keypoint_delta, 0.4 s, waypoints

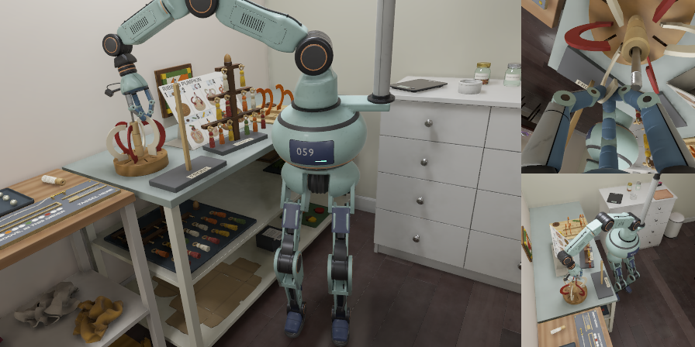R -428 327 1316, 25 95 -18, 46 5 89, 0, tips 0 -11 146, 6 4 144, -4 4 146. Base. Camera 1283, -3 40 92, 100 7 0

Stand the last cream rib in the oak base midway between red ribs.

R498508500500500498505500507t500516491i483490488m518487486 B500500500
